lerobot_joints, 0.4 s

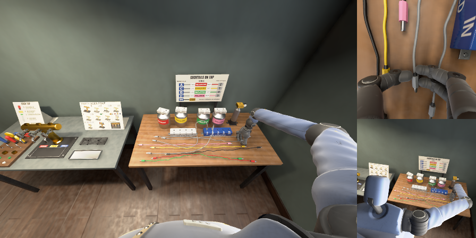R joints 59 52 -86 56 -62 -4 95, 777 -663 2, 1 0 -100, 100 -6 1, 8, tips 0 -20 158, 15 6 160, -15 15 160. Torso joints 931. Base. Camera 139 -16 970, 72 -5 -70, -8 -100 -1
{"j1.pos": 59.0, "j2.pos": 51.9, "j3.pos": -85.9, "j4.pos": 55.7, "j5.pos": -61.9, "j6.pos": -4.4, "j7.pos": 95.4, "grip.pos": 5, "thumb_x.pos": 0.0, "thumb_y.pos": -19.6, "thumb_z.pos": 158.1, "index_x.pos": 15.2, "index_y.pos": 6.5, "index_z.pos": 159.8, "middle_x.pos": -15.2, "middle_y.pos": 15.3, "middle_z.pos": 159.9, "t1.pos": 930.7, "forward.pos": 0.0, "left.pos": 0.0, "turn_left.pos": 0.0}

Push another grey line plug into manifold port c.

{"j1.pos": 59.6, "j2.pos": 52.8, "j3.pos": -85.5, "j4.pos": 57.3, "j5.pos": -62.9, "j6.pos": -4.9, "j7.pos": 96.0, "grip.pos": 0, "thumb_x.pos": 0.0, "thumb_y.pos": -2.6, "thumb_z.pos": 149.3, "index_x.pos": 15.2, "index_y.pos": -6.5, "index_z.pos": 152.0, "middle_x.pos": -15.2, "middle_y.pos": 1.4, "middle_z.pos": 152.9, "t1.pos": 930.8, "forward.pos": 0.0, "left.pos": 0.0, "turn_left.pos": 0.0}
